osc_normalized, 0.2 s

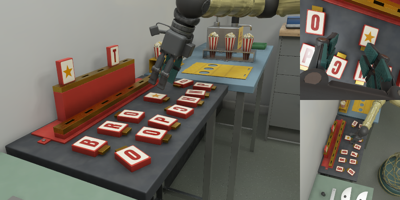R 704 159 98, 37 7 -93, 18 -98 0, 58. Camera 254 782 320, 59 -73 -35, -78 -62 -2

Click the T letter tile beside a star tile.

[-0.096, -0.172, -0.066, -0.035, 0.217, 0.004, -0.03]
